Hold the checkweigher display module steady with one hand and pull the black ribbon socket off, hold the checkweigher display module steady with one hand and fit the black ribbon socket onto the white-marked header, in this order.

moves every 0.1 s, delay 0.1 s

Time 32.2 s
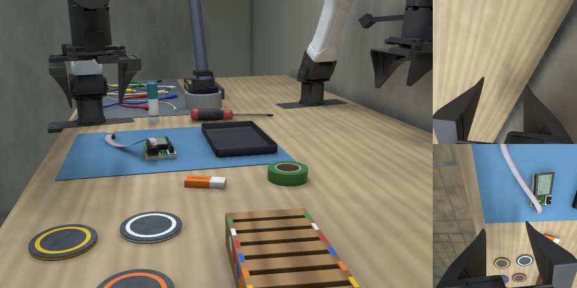C516 R450534426502600501596498528075 L590536468498600499596502529075

hold
L495498499498504498500
R500500500500500500460 L486495498495509494460
R504501501500500500460 L472493497492516491460
R510502502501501500460 L456490496489523488460
R517507504502502501474 L444488493485529486460
R524514507 L438489491482532485467
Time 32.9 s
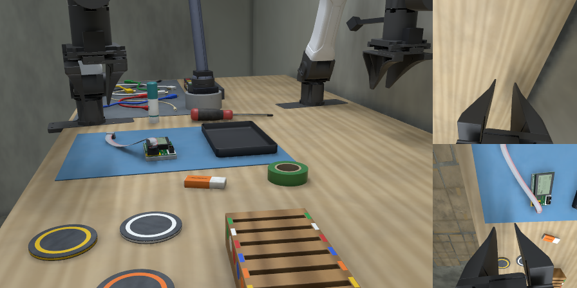C516 R451534426502600501596498528026 L578536469504600495599497512010

R530519509503503502500 L435493491482533484500
R533521511504504502500 L433496491481533484500
R536521510504505501500 L431497492481534483500
R539518508503506499500 L431497493480534484500
R540516507503507499500 L438499493481531484500
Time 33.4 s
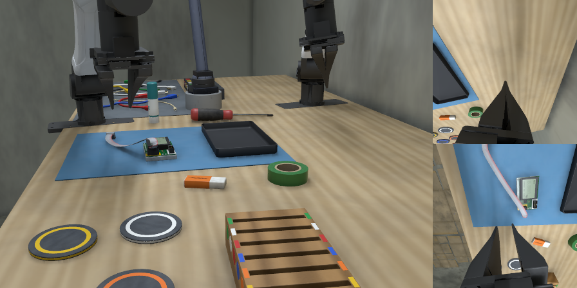C516 R463537430501600503596498528026 L549536470512596475593480470000

R540516507503507499500 L449502492484526486500
R539517507504508499500 L460505490486521487500
R539519507504508499500 L466508489489519488500
R535520506504509499500 L460512488489522487500
R530521505504509500500 L447518489488527484500
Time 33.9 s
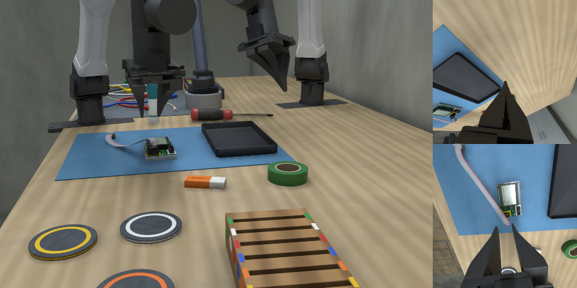C516 R474542434499600508597499523026 L530536469513589457577464448000

R522522505504508500500 L435522489487534482500
R514523505505506501500 L430523489485538481500
R509520505 L432522486483540480500
R506517504504503500500 L436520481482540480500
L439520477481540480500
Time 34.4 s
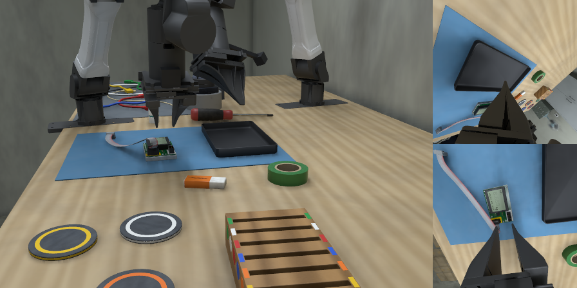C516 R477547436498599511598500517026 L505543469506580440541444428000

R504513504 L442520473481541481500
L445517468483536485500
L447512461486528491500
L454507459490519497500
L462503461493512500500
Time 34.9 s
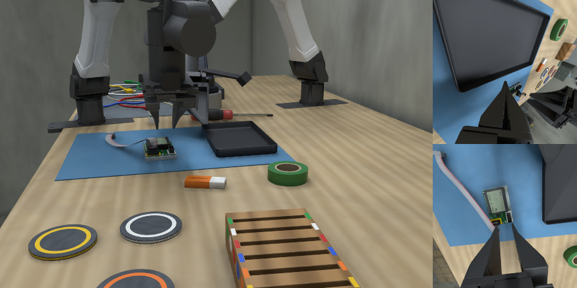C516 R478547436499599512599499517026 L488551460494571429503429429000

L470498468
hold
hold
hold
R504510503
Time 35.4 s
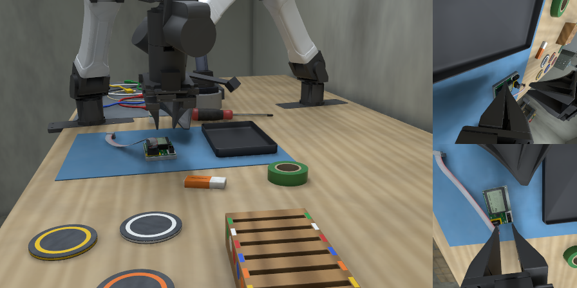C516 R478547436499599512599499517026 L482549454489567427501426433000

R504506503500501499500
R504501503498501497500
R505504504498501496500
R505505505
R504505502
R502504500496502494500
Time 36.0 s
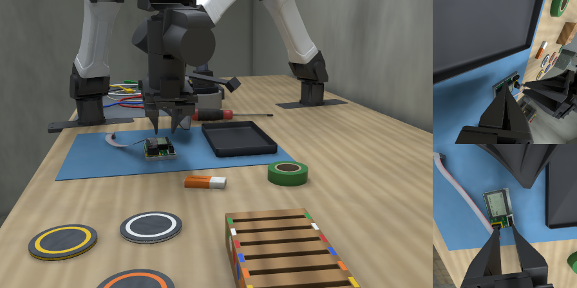C516 R477550438498599513599500517026 L482549454489567427500426433000

R499502498496501493500
R495500496495500493500
R493498494
R490496492495499495500
R488496491495498497500
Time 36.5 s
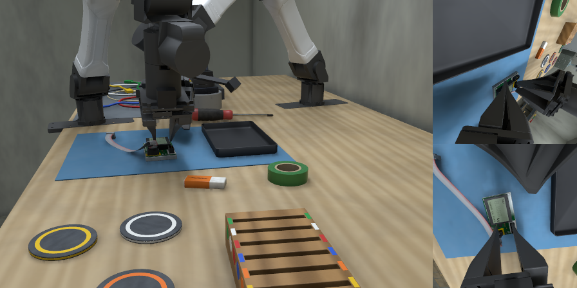C516 R474554438500599513599498516026 L482549454489567427500426433000

R486496491495498500500
R488495493
hold
hold
hold
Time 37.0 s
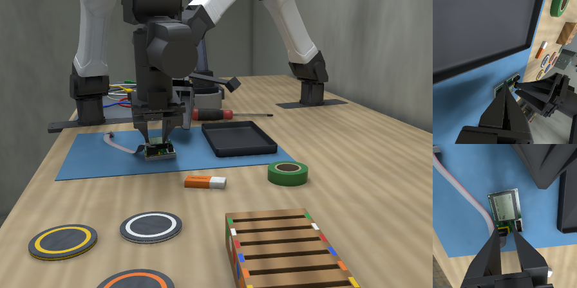C516 R472554437500599511599498517026 L482549454489567427500426433000

hold
hold
hold
hold
hold
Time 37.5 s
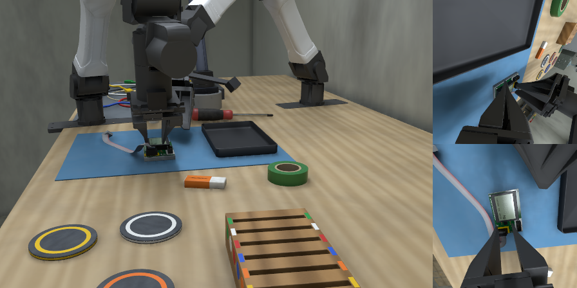C516 R472554437500599511599498517026 L482549454489567427500426433000

hold
hold
L491506496500500500500
L487506496499499498500
L479507493
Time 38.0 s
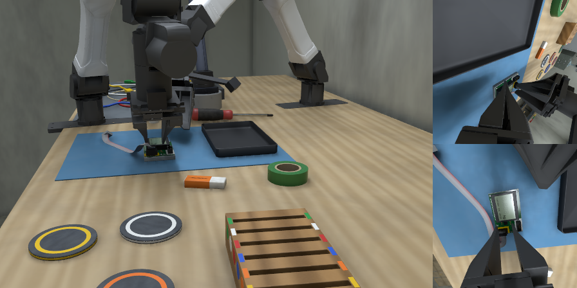C516 R472554437500599511599498517026 L482549454488567427500426433000

L475506489498498498500
L477506484
L480506480498499497500
L481509478500500497500
L482512478502502498500
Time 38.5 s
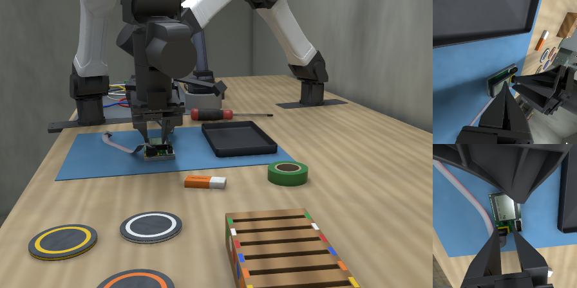C516 R472554437500599511599498517026 L472549448487564424503424435000

L486514479
L491516482
L496515483503502498500
R494494496 L497514485501501499500
R494494495496502500500 L498513488501501500500
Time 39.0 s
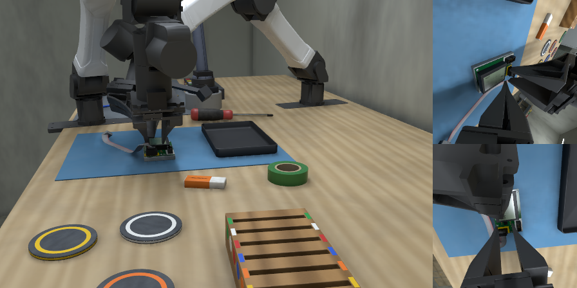C516 R472554437500599511599498517026 L466549441486563424503423436000

R494495495496504500500 L499515493502501499500
R492495496496506500500 L505527501507501496500
R491496496496506500500 L513540508511500493500
R492498496498506501500 L515541510512500492500
R494499495500504502500 L516540509
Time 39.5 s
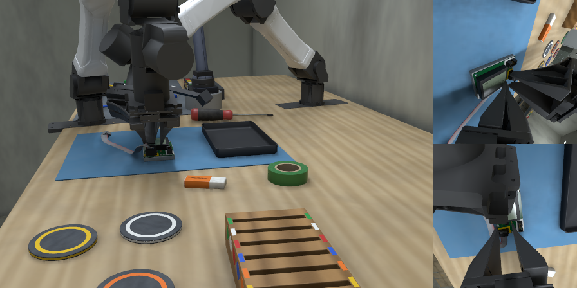C516 R470555437500599512599498514026 L467552440486564425503424435000

R496500492501502502500
R497500489500499502500
R497501487
R496504488501499502500
R495506491
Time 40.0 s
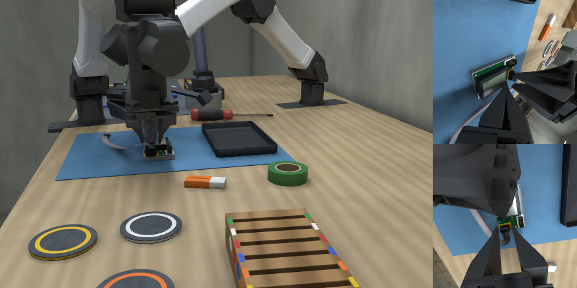C516 R470554434501599511599498513026 L467552440486564425503424435000

R495506492
R495505493
hold
hold
hold
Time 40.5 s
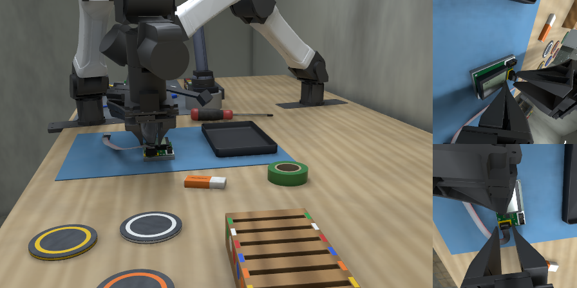C516 R470554433500599512599498513026 L467552440486564425503424435000

R496504495
R497506494
R500509492499499501500
R501510492499499500500
R501510492
hold
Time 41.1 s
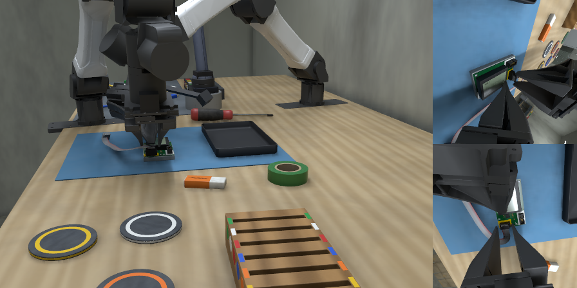C516 R470555433500599512599498513026 L467552440486564425503424435000

R500509493
hold
hold
hold
hold
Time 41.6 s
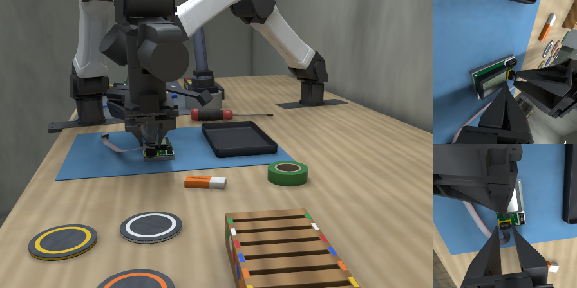C516 R470555433501599512599498513026 L467552440486564425503424435000

R500504496499500500474 L521554513515500490500
R500500498 L527568518519500489500
R500499499 L532583522523500487500
L537595525526500485500
L538597526
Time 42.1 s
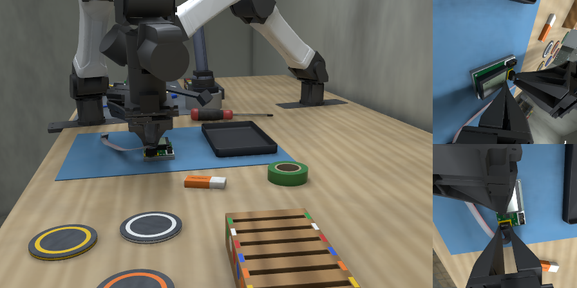C516 R470555433501599512599498513016 L467552441486565425503425434000

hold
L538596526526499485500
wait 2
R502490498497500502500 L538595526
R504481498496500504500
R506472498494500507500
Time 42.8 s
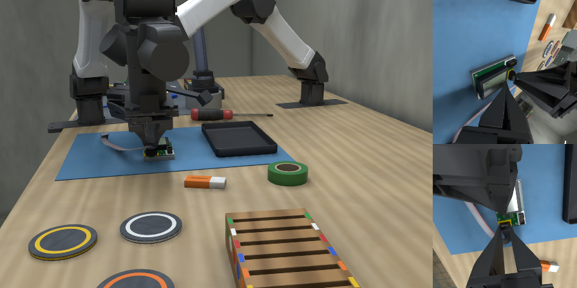C516 R471554433500599512599498513016 L467553441486565425502425434000

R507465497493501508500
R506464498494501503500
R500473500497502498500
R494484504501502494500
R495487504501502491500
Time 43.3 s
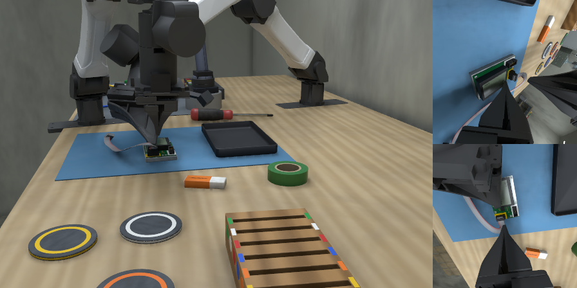C516 R474548431498600506599502514000 L467553440486565425503425434000

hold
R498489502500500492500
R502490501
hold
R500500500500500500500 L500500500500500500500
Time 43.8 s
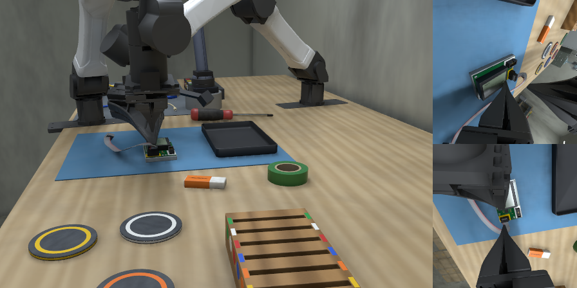C516 R472547432502600509599497511000 L467553440486565425503425434000

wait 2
R499500499
hold
R499501499499500501526 L500508502
R498507498500499501500 L503517504505501498500
R497514498501497501500 L506528507508501497500
R496518499502496502500 L509539510511501495500
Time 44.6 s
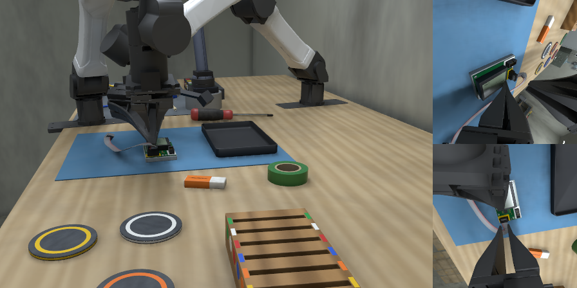C516 R472547432502600509599497512026 L467551439487564424504424436000

R496521500503495502500 L512547512513501493500
R496523500503495502500 L512549512514501493500
R496525500503495502500
R497525499503496502500
R497524499 L513547512513501493500
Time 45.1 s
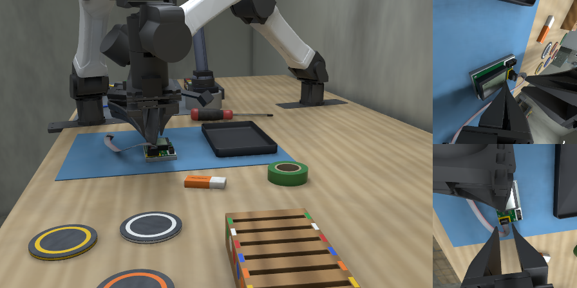C516 R472550432501599510599497515026 L467552440486564424504424435000

R498523498
R498522499
R498520499
R498518499
hold
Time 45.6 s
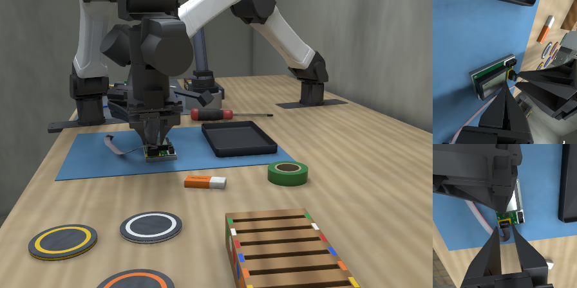C516 R472554432501599511599497516026 L467552440486564424504424435000

hold
hold
hold
hold
hold
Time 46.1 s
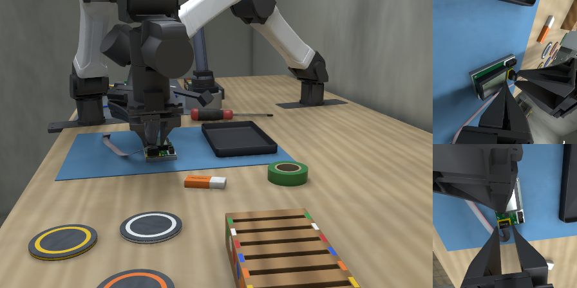C516 R472554432501599510599497516026 L467552440486564424504424435000

hold
hold
hold
hold
R497514501503499502500
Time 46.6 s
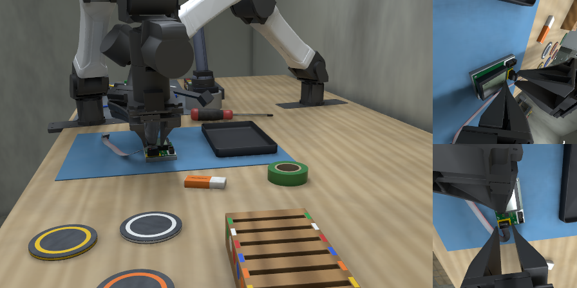C516 R472554432501599510599497516026 L467552440486564424504424435000

R497515501
hold
hold
R498512500502499502500
hold
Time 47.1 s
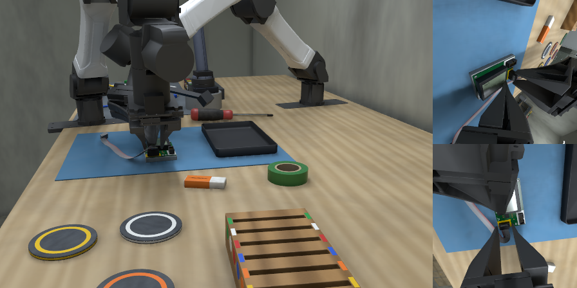C516 R472555432501599512599497516026 L467552440486564424504424435000

hold
hold
hold
hold
hold
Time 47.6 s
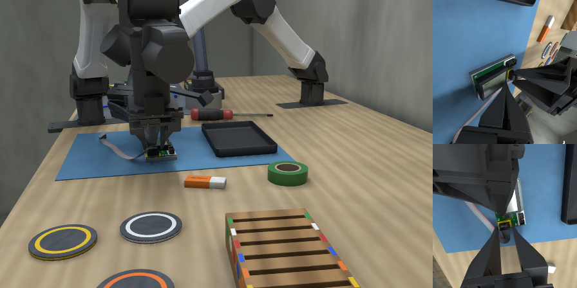C516 R472555432500599512599498516026 L467552440486564424504424435000

hold
hold
R499504498500500501474 L519561516517501491500
R500499498499500500500 L525575521521501489500
R500498498 L531588526525501487500
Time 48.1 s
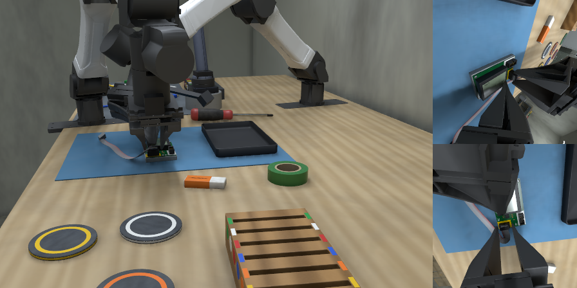C516 R472555432500599512599498516016 L467552440486564425504424435000

L536599530528501485500
L538601531
L538601531528501485500
hold
hold
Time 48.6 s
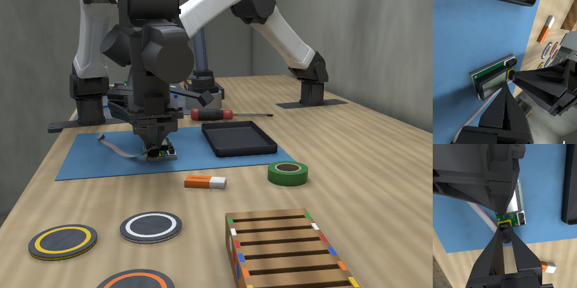C516 R472555432500599512599498516016 L467553440486565425503425435000

R501490497496500503500
R503480497494500505500
R503470497492500508500
R504461496491501509500
R504460496493501503500
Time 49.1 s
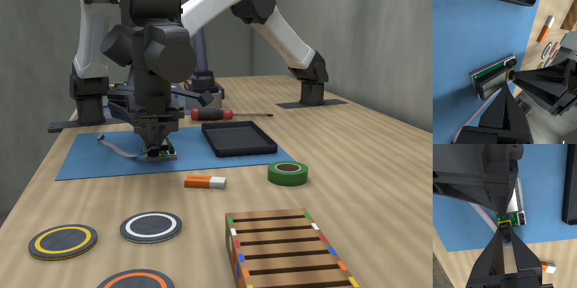C516 R472555432497600509598502517016 L468553439486564424504424435000

R501464500497503497500
R498470504501503492500
R499473506503503488500
R500473507504502484500
R501473508503502481500
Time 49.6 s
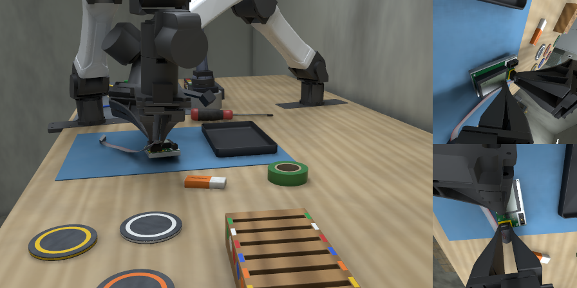C516 R473552429498600505599501517016 L469551437487561422506422438000

R502472508503501479500
R503470508502500480500
R503470508500499487500 L533605542532503483500
R503470508499499494500
R503470508497499501500
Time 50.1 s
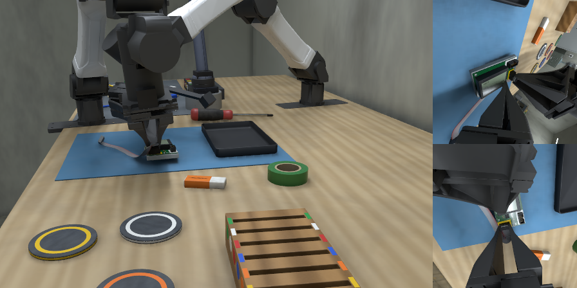C516 R472552429511599509598487514016 L468552437486562423506423437000

R503470508496499506500
R501471507495499510500
R500471507495500513500
R499471506496501514500
R497472506497502514500
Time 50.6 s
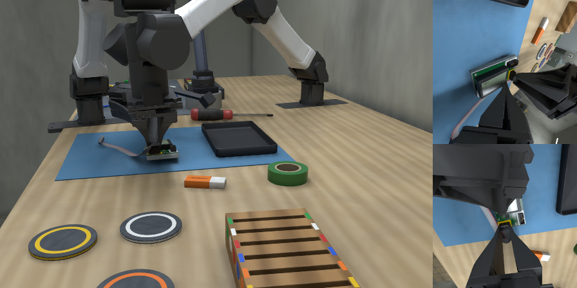C516 R473552429503600505598496517016 L469551437487561422506422438000

R496474507499502512500
hold
hold
hold
hold
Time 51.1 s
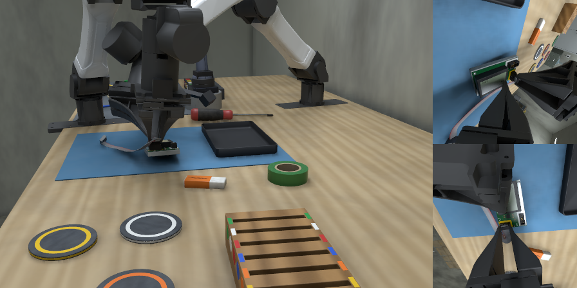C516 R473551429493600502598507517016 L469551436487561422507422438000

hold
hold
R498478508502501498500
R499478508503501494500
R499478508504501489500
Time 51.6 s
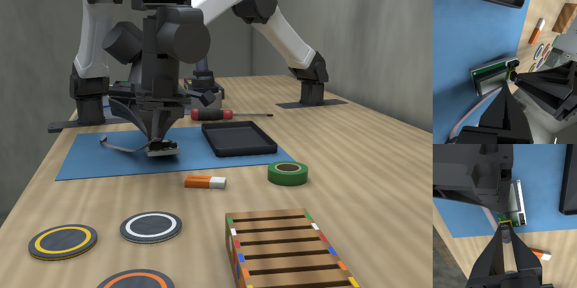C516 R473551429493600502598507516016 L469551436487561422507422438000

R500478509505501485500
R501479510505500482500
R502477511505500480500
R503474511504498479500
R505472511503498480500
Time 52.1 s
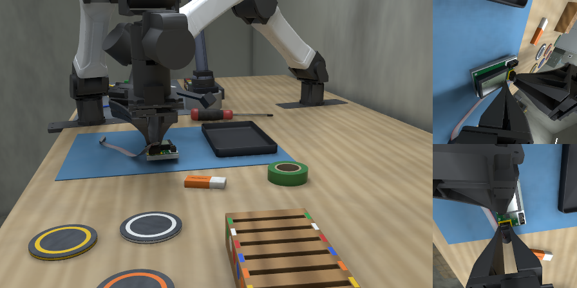C516 R472552428505600507599495513016 L468552436486562422506422437000

R505472511501498487500
R504472511500498495500
R503473511498498502500
R502473510497498507500
R500473509497499511500
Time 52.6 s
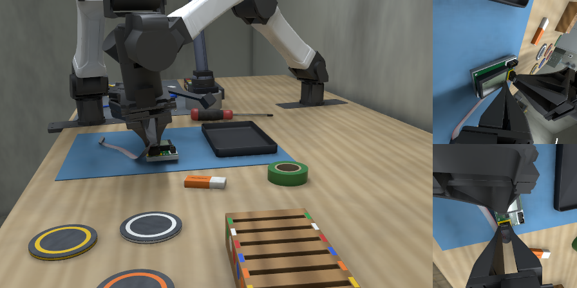C516 R473552429511599508598488514016 L468552436486562423506423437000

R499472508496499514500
R497472508497501515500
R495474508498502515500
R494478508500502513500
R494488506500502510500
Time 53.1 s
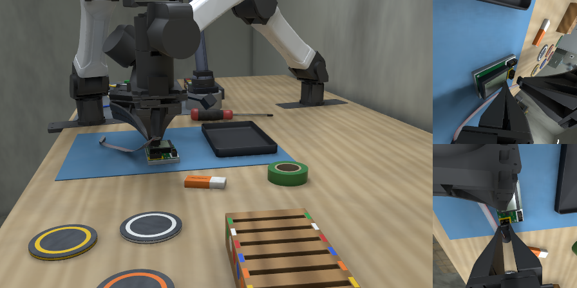C516 R474547429498600502598502517016 L469553437487563423506423436000

R493495505
hold
hold
hold
hold
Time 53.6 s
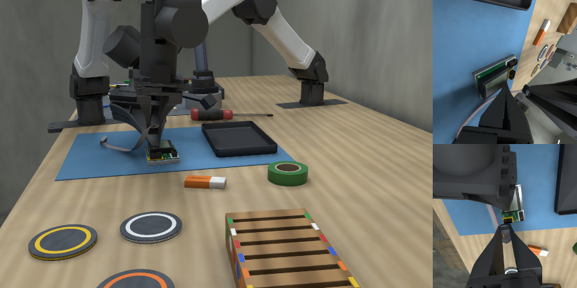C516 R472546431492600503598507516016 L469553437487563423506423436000

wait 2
L515549525517502492500
R499499500500502502500 L502503509505501500500
R499495502500508500500 L497483503500500503500
R500492505501516497500 L496473501498500504500
R503492502500526494500 L500473505499501501500
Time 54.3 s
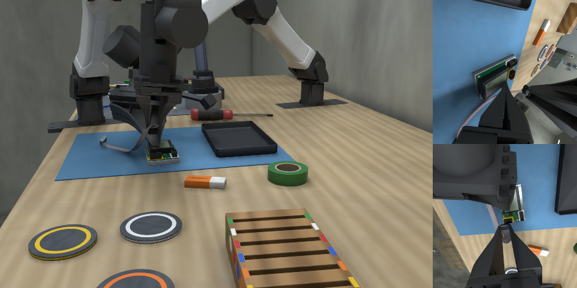C516 R472546431492600503599507514016 L469551436487562422506422437000

R507493500500534492500 L504476510500502498500
R509493499499540491500 L503479513499502498500
R513492497499543491500 L502485514497503499500
R516491497498544491500 L503506515499503497500
R518491497499545491500 L503524512501502495500
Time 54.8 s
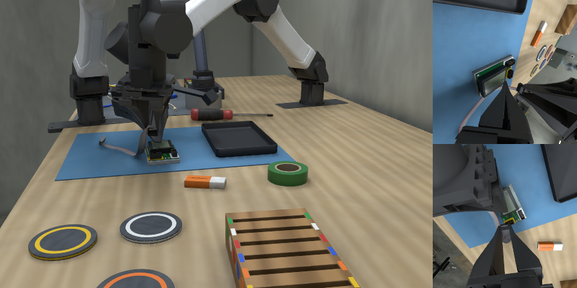C516 R473546431498600507598504479016 L470549439488562423504422437000

R518492497499546491500 L502525507
R517493496500546490500 L502524506502501497500
R517494496500546490500 L503528510506502497500
R516495494500546490500 L506535515512503497500
R516495494499546490500 L509547521517504495500
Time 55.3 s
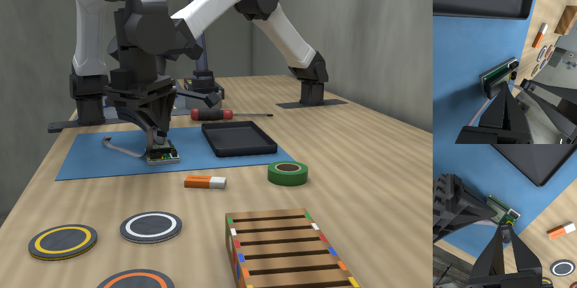C516 R476547432507599508577500436016 L470551439488561421503421439000

R515495493499546490500 L512559526520504493500
R514495492499547490500 L513561528521504492500
R513495491499546491500
R512496490499540491500
R510499489499532493500
